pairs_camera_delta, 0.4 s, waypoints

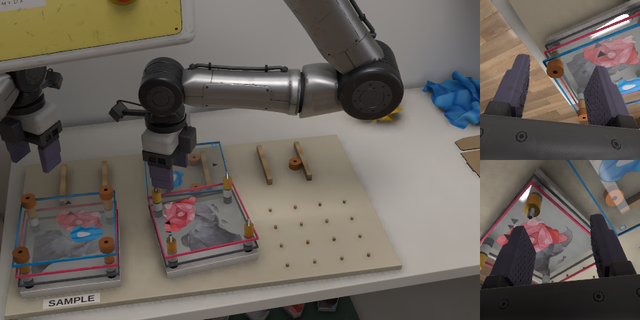R -124 18 1163, 0 79 61, 30 -58 75, 56. L -347 -6 1118, 0 80 60, 90 26 -35, 56. Base. Camera 1628, 0 -80 -60

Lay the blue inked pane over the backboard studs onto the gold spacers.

R: position x=+18 y=-10 z=+31 rotation rx=+3.6 ry=-21.5 rz=-16.7 | L: position x=+41 y=-1 z=+38 rotation rx=-1.3 ry=-3.9 rz=-6.4 | base forward=+0 left=+0 turn_left=+0.0
